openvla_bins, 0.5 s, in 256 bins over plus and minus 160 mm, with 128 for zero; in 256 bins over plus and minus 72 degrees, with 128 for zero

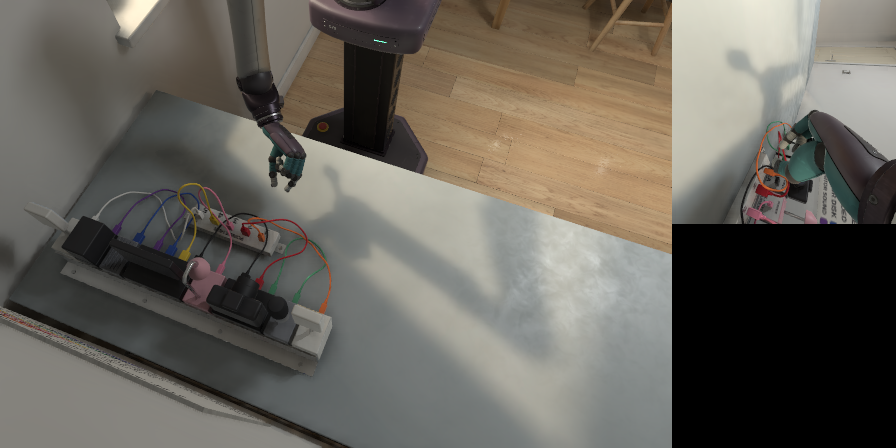R -126 -93 1077, -27 92 28, 93 33 -17, 8, tips 16 30 125, 15 63 126, 6 44 74, -10 40 66, -21 39 59. Base. Camera 1797, -1 -43 -90

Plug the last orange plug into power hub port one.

131 112 116 128 128 128 68 127 115 128 128 142 128 128 128 128 128 128 128 128 128 128 128 128 128
